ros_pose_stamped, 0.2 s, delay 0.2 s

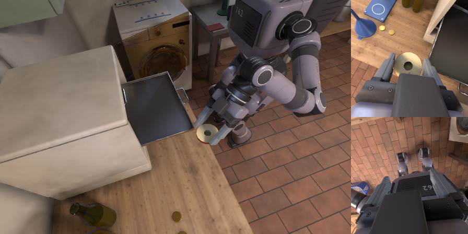R 278 22 388, 0 0 -100, 0 -100 0, 94. L 559 495 233, 65 16 -74, 25 -97 0, 65. Camera 700 730 681, -13 -58 -81, -95 31 -7
right_pose: {position: {x: 0.2782, y: 0.0221, z: 0.3880}, orientation: {x: 1.000, y: 0.000, z: 0.000, w: 0.000}}
right_gripper: {position: 0.0940}
left_pose: {position: {x: 0.5593, y: 0.4946, z: 0.2332}, orientation: {x: -0.926, y: -0.117, z: -0.357, w: 0.043}}
left_gripper: {position: 0.0652}

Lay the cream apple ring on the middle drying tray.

right_pose: {position: {x: 0.2784, y: 0.0221, z: 0.3878}, orientation: {x: 1.000, y: 0.000, z: 0.000, w: 0.000}}
left_pose: {position: {x: 0.6072, y: 0.4075, z: 0.2318}, orientation: {x: -0.922, y: -0.141, z: -0.356, w: 0.054}}
left_gripper: {position: 0.0610}
